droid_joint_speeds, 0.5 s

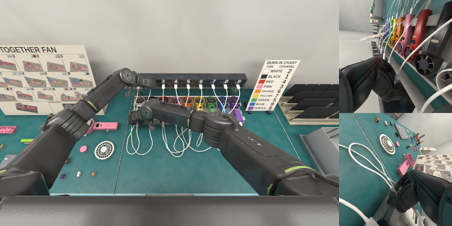R joints 54 -5 -87 53 70 -37 -49, 493 176 47, 29 1 -96, -12 99 -3, 1, tips 19 29 90, 16 49 92, 5 37 55, -8 35 48, -19 35 44. L joints 53 23 -56 58 84 -44 -99, 673 103 144, 63 -3 -78, 11 99 5, 13, tips 14 -22 91, 15 -57 92, 5 -36 62, -8 -34 55, -18 -33 50. Torso joints 817. Base. Head 0 56. Camera 124 1 696, 56 0 -83, 0 -100 0

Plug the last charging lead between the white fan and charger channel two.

[0.00, 0.01, -0.01, 0.03, -0.03, 0.00, 0.04, 0.86, -0.004, -0.022, 0.006, -0.004, 0.024, 0.008, 0.000, 0.002, 0.012, 0.000, 0.000, 0.006, 0.001, -0.002, 0.006, 0.00, 0.01, 0.00, 0.02, -0.01, 0.00, 0.01, 0.84, 0.000, 0.000, 0.000, 0.000, 0.000, 0.000, 0.000, 0.000, 0.000, 0.000, 0.000, 0.000, 0.000, 0.000, 0.000, 0.000, 0.000, 0.000, 0.000, 0.00, 0.00]
